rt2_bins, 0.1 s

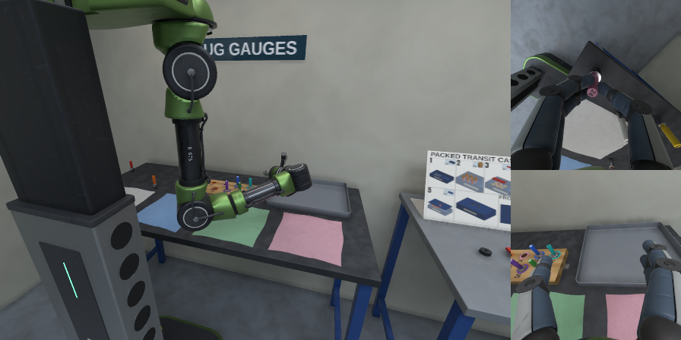R 457 -399 180, 93 7 -37, 8 -100 0, 126, tips 0 -75 146, 12 74 147, -12 74 147. L 210 591 59, 0 0 -100, 86 50 0, 4, tips 0 10 145, 12 -10 146, -12 -11 147. Base. Camera -465 -545 577, 89 26 -38, 28 -96 1

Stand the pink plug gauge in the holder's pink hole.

0 128 128 128 128 128 128 0 128 128 128 128 128 128 128 128 128 128 128 130 128 128 128 255 128 128 128 128 128 128 128 128 128 128 128 128
